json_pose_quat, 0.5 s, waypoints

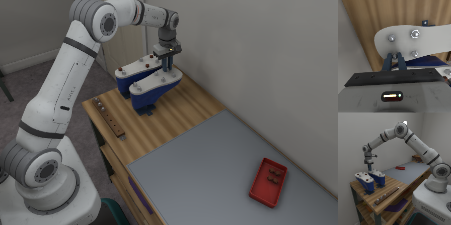R 660 244 155, 0 0 -100, -100 4 0, 16. Base. Camera 148 -484 810, 40 55 -73, 82 -57 2
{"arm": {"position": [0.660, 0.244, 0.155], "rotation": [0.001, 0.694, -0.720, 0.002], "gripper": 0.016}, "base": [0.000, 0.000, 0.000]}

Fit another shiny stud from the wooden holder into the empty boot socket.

{"arm": {"position": [0.660, 0.244, 0.153], "rotation": [0.001, 0.209, -0.978, 0.001], "gripper": 0.000}}
